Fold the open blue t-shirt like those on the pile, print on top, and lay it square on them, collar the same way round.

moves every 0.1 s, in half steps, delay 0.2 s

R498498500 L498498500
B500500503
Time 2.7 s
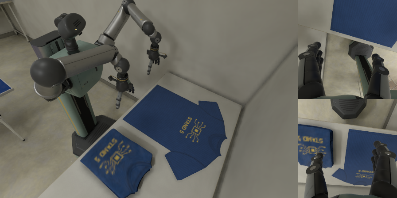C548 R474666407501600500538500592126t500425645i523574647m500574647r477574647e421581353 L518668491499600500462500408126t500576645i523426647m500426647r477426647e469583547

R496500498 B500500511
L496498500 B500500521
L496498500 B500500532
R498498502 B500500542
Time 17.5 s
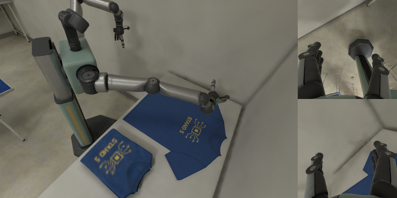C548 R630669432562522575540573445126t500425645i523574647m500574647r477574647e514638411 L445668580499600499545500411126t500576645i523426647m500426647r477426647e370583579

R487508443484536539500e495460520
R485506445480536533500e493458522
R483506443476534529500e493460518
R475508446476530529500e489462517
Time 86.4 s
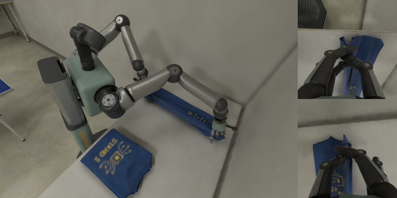C548 R629709379535594501449520417000t500496643i523480635m500514647r477577645e539616408 L507710464513597520556476579000t500496640i523510639m500480648r477506642e463593496

hold
R496500498 L496502498
R494502496 L492506496
R491506489 L490512491
R487510487e504502494 L487516489
R485512485 L485518485
R485512483 L485520483
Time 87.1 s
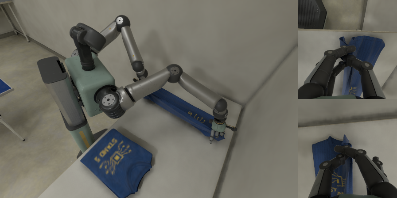C548 R628710378535594501449520417000t500496643i523480635m500514647r477577645e539617408 L506712462513597520556476579000t500496640i523510639m500480648r477506642e464594495

R483510479498500500500 L481514479
R481506477496502502500 L479506477
R479504475496502504500 L479504475
R479504475496500504500 L479504475
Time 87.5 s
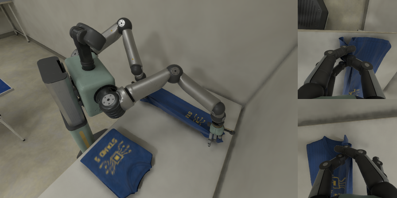C548 R625713374535594500449519416000t500496643i523480635m500514647r477577645e539617408 L504715459513597520556476579000t500496640i523510639m500480648r477506642e466596493

R480504473496502502500 L479504475
R479504475496502502500 L477504475
R479502475496502502500 L477504475
R479502475496502504500 L479502475
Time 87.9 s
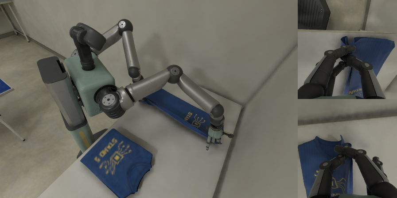C548 R621715368533594496447515417000t500497643i523480635m500514647r477577645e539618409 L500717452513597520556476579000t500496640i523510639m500480648r477506642e469597488

R481504475496502504500 L479502475
R481506475494502502500 L479506475e505502476
R481510477494502502500 L481510477
R483516481496500504500 L483514481498500502500
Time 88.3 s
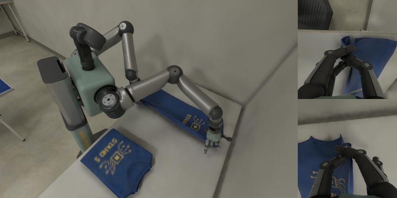C548 R617716362530595493445511417000t500497643i523480635m500514647r477577645e540619409 L496718447513597521556476579000t500496640i523510639m500480648r477506642e470598484

R483520481496502504500 L483518481
R485520483494502504500 L483518481498500502500
R485518481494502504500 L483518481496500502500
R485518481t500523484e506514494 L483518481
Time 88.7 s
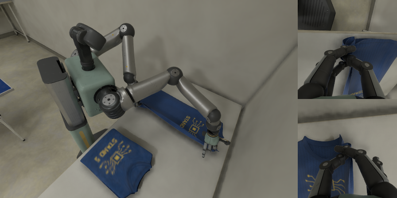C548 R614720358528595489444507417000t500497642i523480635m500514648r477577645e540622410 L493721442512597520556477579000t500496640i523510639m500480648r477506642e472601480

R485516483496502502500e506510492 L485516483498500500500
R487514485496502502500 L487512485498500500500
R491510489496500502500 L489510489
R494506494 L490506493498500502500e508518504
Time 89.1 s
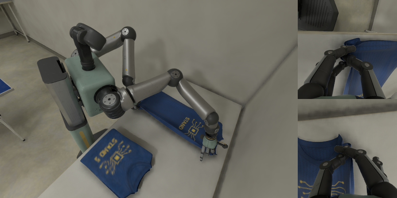C548 R611725354526596485443503418000t500497642i523480635m500515648r477577645e541625409 L490725438511598518556479580000t500496640i523510639m500480648r477506642e474604478

R496500496 L494502498e507516512
hold
hold
hold
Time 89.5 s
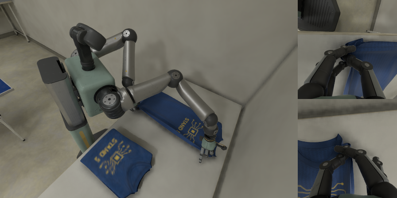C548 R611726352525595484443501418000t500497642i523480635m500515648r477577645e541625409 L489726437510598517557481580000t500496640i523510639m500480648r477506642e475606479

hold
Rt500519487i500505502m500474488r500503499 Lt500487490i500496501m500521492r500502498
Rt500497498i500527510m500494496r500512494 Lt500510501i500480506m500505497r500483504
Rt500470502i500552512m500518499r500522487 Lt500532506i500458508m500486499r500467506
Rt500467503i500554509m500527499 Lt500546505i500455506m500479498r500461504
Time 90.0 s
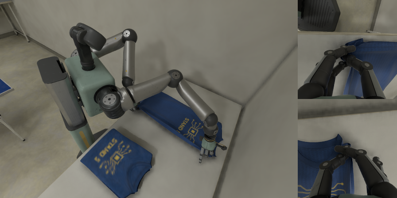C548 R610726352525595484443501418001t500496642i523485637m500514647r477581644e541625409 L489726437510598517557480580000t500497640i523506641m500480648r477504642e475606479

Rt500461502m500531500r500515489 L498498500t500544504i500460502m500476499r500467502
Rt500476501i500521500m500517500r500506495 Lt500528500i500478499m500487499r500477499
Rt500487500m500506500r500504496 Lt500513499i500491499r500488499
Rt500496500i500504500r500502498 Lt500504500
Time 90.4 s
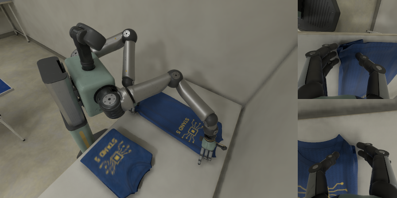C548 R611726352525595484443501418062t500461645i523537647m500541647r477601631e541625409 L489726437510598517557480580062t500539645i523460647m500459646r477464647e475606479

Rm500499500 Li500501500
Rr500503497
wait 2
R496494500 L496494500
R494490498 L496492498
R494488498 L496490498
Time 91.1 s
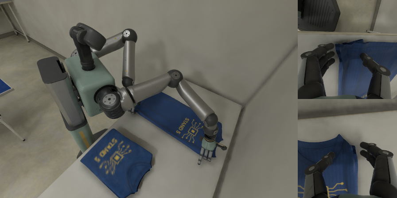C548 R611726352525595484443501418066t500457645i523540647m500541647r477600631e541625409 L489726437510598517556480580067t500543645i523459646m500459646r477459646e475606479

R494488498 L494490498
R494488498 L494490496
R494488496 L494490496
R494488496 L494490496
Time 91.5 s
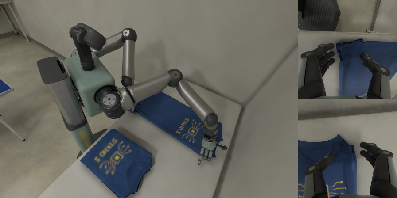C548 R610724351525595484443501418066t500457645i523540647m500541647r477600631e541624409 L488724436510598517557480580067t500543645i523459646m500459646r477459646e475605479

R496488498 L494490498
R496488498 L496490498
R494488496 L496490498
R494488496 L496488496
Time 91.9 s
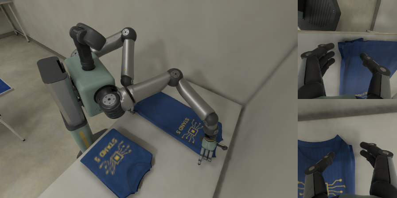C548 R609722351525595484443501418066t500457645i523540647m500541647r477600631e541623409 L488722435510598517557480580067t500543645i523459646m500459646r477459646e474604479

R494488498 L494488496
R496486498 L494488498
R496482500 L496486500
R498472502 L498476502498500500500
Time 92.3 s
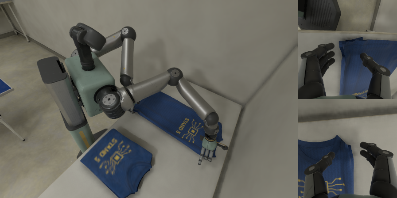C548 R609720350525595484443501418066t500457645i523540647m500541647r477600631e540622409 L487720434511598517557480580067t500543645i523459646m500459646r477459646e473602479

R498460504 L500464504496500502500
R498448508500502500500 L504456506
R499440512 L506448508496500504500
R503436516 L507444512494500504500
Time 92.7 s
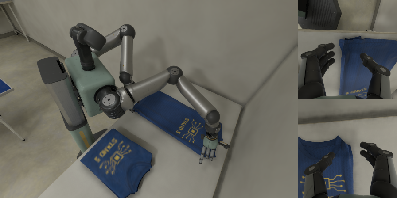C548 R609714350525595484443501418066t500457645i523540647m500541647r477600631e539617410 L488714435510598515557482581067t500543645i523459646m500459646r477459646e471598483

R505436518 L511446517494498504500
R505436524e484464501 L515446519494498504500e470474536
R504438528 L519444521494500506500e468474536
R508436533 L523442525494500506500
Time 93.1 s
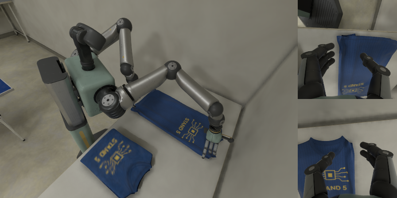C548 R610700354525595484443501418066t500457645i523540647m500541647r477600631e535610411 L490703438507599511557487581067t500543645i523459646m500459646r477459646e464593492

R510436537 L524444530492500506500
R510438541 L526446532492500506500
R510446539 L524454530492500506500
R508454533 L523462525494500504500
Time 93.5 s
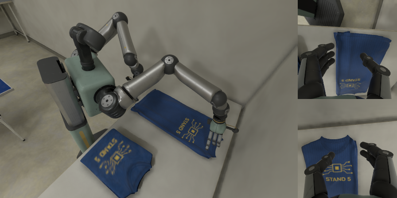C548 R612687361525595484443501418066t500457645i523540647m500541647r477600631e530603412 L496691443503600505557494582067t500543645i523459646m500459646r477459646e457589500

R505468524 L515472519496500504500
R501480514 L507482510
hold
L498498502
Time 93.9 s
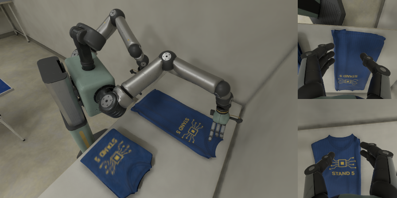C548 R614679368525595484443501418066t500457645i523540647m500541647r477600631e528600412 L500683448500600500557500582067t500543645i523459646m500459646r477459646e454588504

hold
hold
R496504500t500503500i500497500m500497500r500502498 L496506498t500497499i500504500m500504500r500504500
R494512496t500505500i500495500m500495500 L494512494t500495499i500505500m500505500r500505500
R492526492m500495500 L491522489t500495500i500505500
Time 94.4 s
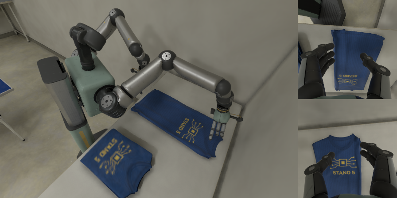C548 R614678368525596484443501418066t500457645i523540647m500541647r477600631e528600412 L500683448500600500557500582067t500543645i523459646m500459646r477459646e454587504

R491536487t500505500i500495500m500495500 L489532487t500495500i500505500m500505500r500505500
R489542485t500505500i500495500m500495500 L487540483t500495500i500505500m500505500r500505500e518518493
R487546483500498500500t500503500i500498500m500498500 L485542481t500495500r500505500e521518491
R487548483t500514497i500489498m500489498r500501499 L485544481500498500500t500492499i500504500m500504500e525522489
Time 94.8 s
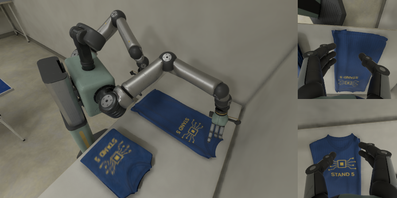C548 R613685366525596484443501418056t500462645i523535647m500536647r477600632e530604414 L499689446500600500557500582056t500538645i523465646m500464646r477464646e458591502

R487548483t500502500i500499500m500498500r500503497 L483544481t500499500i500501500m500501500r500501500
R489550483498500500500t500509498i500493499m500493499r500502498 L485544481t500496500i500502500m500502500r500502500
R487550483498498500500t500496501i500503501m500503501r500504496e514526499 L485546481t500501500i500500501m500501500r500501500
R489548483 L485546483498498498500i500500501
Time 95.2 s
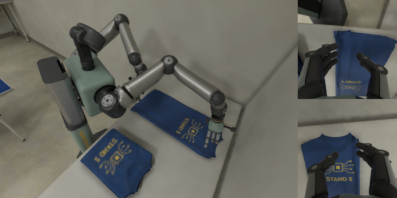C548 R611696362525596484443501418042t500470644i523529646m500530646r477599633e533610415 L496699441499600501556500583048t500533644i523468647m500468646r477468646e463596500

R487548483r500504496 L483544481i500499500
R487550483i500502500 L483544481
R489550483t500499500 L485544481i500500499
R489544485500498500500 L487540483
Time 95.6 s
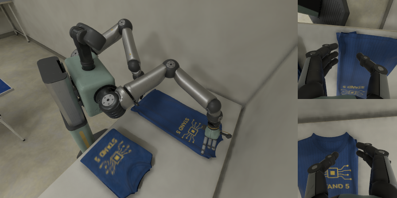C548 R609708358525595484444501417047t500467645i523531647m500532647r477598633e536616414 L493709437500600500556500583047t500533644i523468647m500468646r477468646e469602497

R489538487r500504496 L489534485
R491528489 L491524489
R492516494 L492516494500498500500
R496506498 L494508498
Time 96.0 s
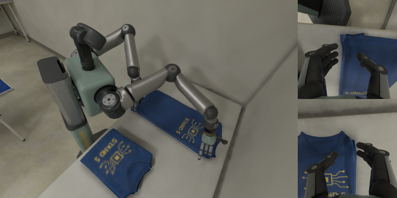C548 R607718355525596484445501417048t500466645i523532647m500532647r477598633e538621413 L491718433500600500556500583047t500533644i523468646m500468646r477468646e472607494

Rr500504496
hold
hold
R496498500 L498500500
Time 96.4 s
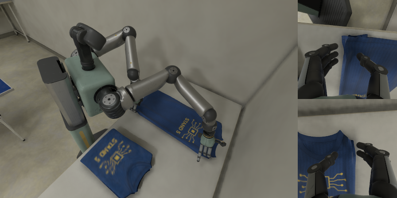C548 R607720354525595484445501417048t500466645i523532647m500532647r477598633e538622413 L490720433500600500555500584047t500533644i523468646m500468646r477468646e473608493

R496502500r500504496 L498502500
R496506498 L496508500
R496510498 L496512498
R494512496 L496514498
R494512496 L496514498e504506492
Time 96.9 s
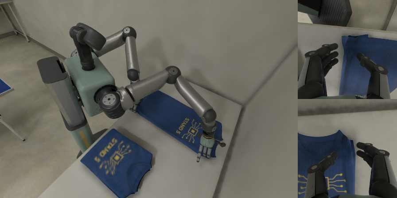C548 R607721354525595484445501417048t500466645i523532647m500532647r477597634e539623413 L490721433500600500555500584047t500533644i523468646m500468646r477468646e473609493

R496514498r500504496 L496514498
R498516500 L496514500
R498516502 L496514502
R498514502 L498514502
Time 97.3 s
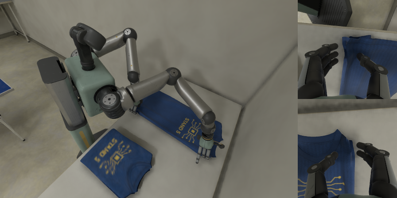C548 R606725353525596484445501417048t500466645i523532647m500532647r477597634e540625413 L490725432500600500555500584047t500533644i523468646m500468646r477468646e475611492

R498514500e504506494 L498514500
R496514500r500504497 L498514500
R496512502 L498514500
R498510500 L498512500
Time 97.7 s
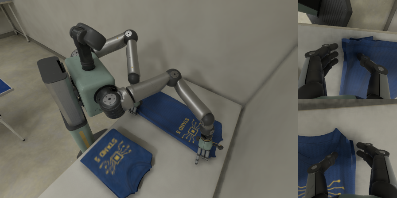C548 R606729353525596484445501417048t500466645i523532647m500532647r477597634e540627412 L490728432500600500555500584047t500533644i523468646m500468646r477468646e476613491

R498508500r500504496 L498508502
R498506500 L498504500
Rr500504497 Lt500500501
hold
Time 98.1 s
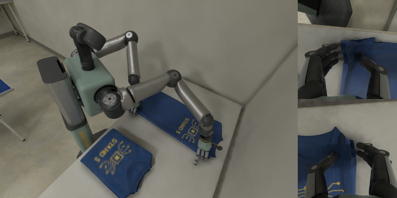C548 R606730353526595484445501417048t500467645i523532647m500532647r477599632e540628412 L490730432500600500555500584048t500534644i523468646m500468646r477468646e477614491

hold
Rt500503500i500496500m500496500 Lt500498500i500503500m500503500r500503500
Rt500504500i500495500m500495500 Lt500495500i500505500m500505500r500505500
Ri500495500m500495500
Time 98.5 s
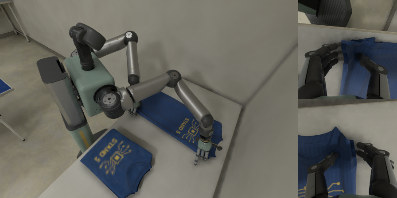C548 R606730353526595485445501417047t500467645i523531647m500532647r477603629e541628412 L490730432500600501555499584047t500534645i523468646m500469646r477469646e477614490

Rt500504501i500495500m500495500 Li500505500m500505500r500505500
Rt500504501i500495500m500495500 Lt500495500i500504500m500504500r500505500
Rt500504500i500495500m500495500 Lt500500501i500504500m500504500
Rt500505500i500495500m500495500 Li500504500m500504500r500504500
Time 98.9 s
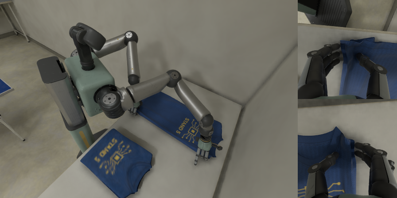C548 R606730354526595485445502417040t500469645i523526647m500526647r477603629e541628412 L490730432501600501555499584041t500532645i523473646m500474646r477474646e477614490

Rt500506500i500495500m500495500 Li500504500m500504500r500504500
Rt500502500i500495500m500495500 Li500504500m500504500r500504500
Rt500500499i500495500m500495500 L498504500i500504500m500504500r500504500
Ri500495500m500494500 Li500504500m500504500r500504500
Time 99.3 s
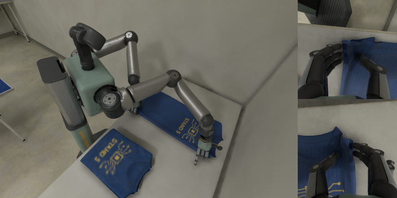C548 R606730354526595485445502417032t500471645i523520647m500520647r477603629e541628412 L490730432501600501555499584036t500533645i523478646m500479646r477479646e477614490

Ri500495500m500494500 Li500504500m500504500r500504500
Rt500500501i500495500m500494500 Li500504500m500504500r500504500
Rt500499501i500495500m500494500 Li500504500m500504500r500504500
Ri500495500m500494500 Li500504500m500504500r500504500
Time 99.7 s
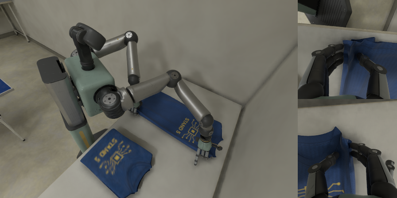C548 R606731353526595485445502417027t500469644i523514647m500514647r477603629e541628412 L490730432501600501555499584032t500533645i523483646m500483646r477483646e477614490

Ri500495500m500494500 Li500504500m500504500r500504500
Ri500495500m500494500 Li500504500m500504500r500504500
Ri500494500m500493499 Li500504500m500504500r500504500
Ri500494500m500493499 Li500504500m500504500r500505500
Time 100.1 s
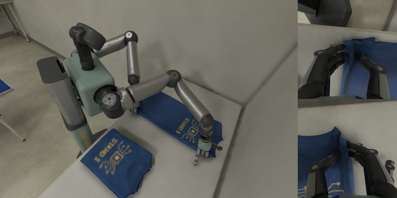C548 R606730353526595485445501417022t500468645i523509647m500508647r477603629e541628412 L490730432501600501555499584028t500533645i523487646m500487646r477488646e477614490

Ri500494500m500494499 Li500505500m500504500r500505500
Rt500501500i500497500m500498500 Lm500505500r500505500
Rt500513497i500491496m500491496r500497503 Lt500499500i500505500m500505500r500505500
Rt500526492i500483490m500483490r500494505 Li500505500m500505500r500505500
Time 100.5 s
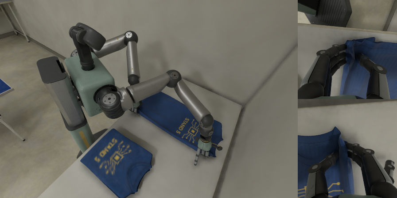C548 R606730353526595485445501417016t500469645i523503647m500502647r477603629e541628412 L490730432501600501555499584023t500533645i523492646m500492647r477493647e477614490

Rt500534486i500477485m500477485 Li500505500m500505500r500505500
Rt500530487i500482489m500480488r500494505 Li500505500m500505500r500505500
Rr500494505 Lt500494499i500502499m500503499r500503499
Ri500491495m500479488r500494505 Lt500481495i500508496m500508496r500508496
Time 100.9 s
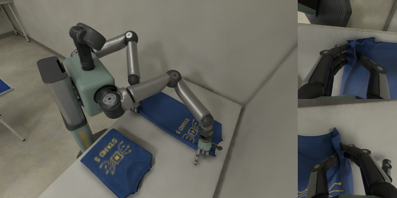C548 R606731354526595485445501417003t500477643i523489639m500498644r477597634e541628412 L490730432500600501555499584018t500533645i523497647m500497647r477498647e477614490

Ri500491494r500493505 Lt500469488i500513492m500514492r500514492
Lt500467486i500515492m500515491r500515491
Li500512494m500514493r500512493
Rr500496502 Lt500477490i500508497r500509496
